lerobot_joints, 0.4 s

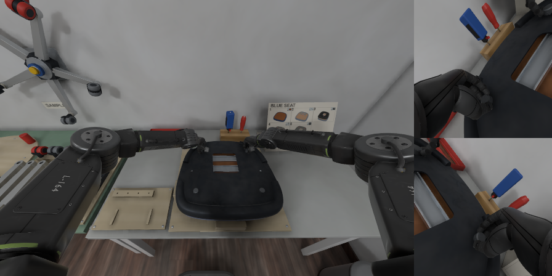R joints 90 39 -120 77 72 -25 36, 646 -219 894, 3 1 -100, 95 32 3, 13, tips 14 27 104, 19 53 105, 4 53 104, -8 36 47, -18 36 42. L joints 85 17 -114 71 56 -38 61, 645 31 892, 3 -1 -100, -95 31 -4, 13, tips 14 -28 104, 21 -53 104, 4 -54 105, -9 -36 47, -18 -35 43. Torso joints 766. Base. Head 0 42. Camera 140 -1 1442, 74 0 -67, 0 -100 0
{"right_j1.pos": 89.8, "right_j2.pos": 39.5, "right_j3.pos": -120.2, "right_j4.pos": 76.5, "right_j5.pos": 71.9, "right_j6.pos": -24.8, "right_j7.pos": 36.4, "right_grip.pos": 17, "right_thumb_x.pos": 13.6, "right_thumb_y.pos": 27.2, "right_thumb_z.pos": 103.7, "right_index_x.pos": 19.1, "right_index_y.pos": 53.5, "right_index_z.pos": 104.8, "right_middle_x.pos": 3.7, "right_middle_y.pos": 52.8, "right_middle_z.pos": 104.3, "right_ring_x.pos": -8.2, "right_ring_y.pos": 35.8, "right_ring_z.pos": 46.6, "right_little_x.pos": -18.5, "right_little_y.pos": 35.6, "right_little_z.pos": 42.5, "left_j1.pos": 85.5, "left_j2.pos": 16.9, "left_j3.pos": -114.0, "left_j4.pos": 71.5, "left_j5.pos": 56.0, "left_j6.pos": -37.7, "left_j7.pos": 61.5, "left_grip.pos": 16, "left_thumb_x.pos": 13.6, "left_thumb_y.pos": -27.6, "left_thumb_z.pos": 103.6, "left_index_x.pos": 20.8, "left_index_y.pos": -52.8, "left_index_z.pos": 104.5, "left_middle_x.pos": 3.8, "left_middle_y.pos": -53.7, "left_middle_z.pos": 104.8, "left_ring_x.pos": -9.0, "left_ring_y.pos": -36.0, "left_ring_z.pos": 46.8, "left_little_x.pos": -18.4, "left_little_y.pos": -34.9, "left_little_z.pos": 42.9, "t1.pos": 765.7, "forward.pos": 0.0, "left.pos": 0.0, "turn_left.pos": 0.0, "pan.pos": -0.1, "tilt.pos": 41.9}

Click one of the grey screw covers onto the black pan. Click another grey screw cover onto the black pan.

{"right_j1.pos": 89.9, "right_j2.pos": 39.7, "right_j3.pos": -120.2, "right_j4.pos": 76.9, "right_j5.pos": 71.5, "right_j6.pos": -24.8, "right_j7.pos": 36.7, "right_grip.pos": 0, "right_thumb_x.pos": 15.2, "right_thumb_y.pos": 54.2, "right_thumb_z.pos": 90.7, "right_index_x.pos": 17.3, "right_index_y.pos": 38.7, "right_index_z.pos": 99.1, "right_middle_x.pos": 4.6, "right_middle_y.pos": 39.4, "right_middle_z.pos": 97.8, "right_ring_x.pos": -8.2, "right_ring_y.pos": 35.9, "right_ring_z.pos": 46.4, "right_little_x.pos": -18.2, "right_little_y.pos": 35.7, "right_little_z.pos": 42.4, "left_j1.pos": 85.7, "left_j2.pos": 17.1, "left_j3.pos": -113.9, "left_j4.pos": 71.7, "left_j5.pos": 56.1, "left_j6.pos": -37.8, "left_j7.pos": 61.5, "left_grip.pos": 17, "left_thumb_x.pos": 13.5, "left_thumb_y.pos": -26.5, "left_thumb_z.pos": 103.7, "left_index_x.pos": 20.8, "left_index_y.pos": -54.0, "left_index_z.pos": 104.7, "left_middle_x.pos": 3.7, "left_middle_y.pos": -54.9, "left_middle_z.pos": 105.0, "left_ring_x.pos": -9.2, "left_ring_y.pos": -36.3, "left_ring_z.pos": 46.4, "left_little_x.pos": -18.1, "left_little_y.pos": -34.9, "left_little_z.pos": 43.0, "t1.pos": 766.0, "forward.pos": 0.0, "left.pos": 0.0, "turn_left.pos": 0.0, "pan.pos": 0.0, "tilt.pos": 42.0}
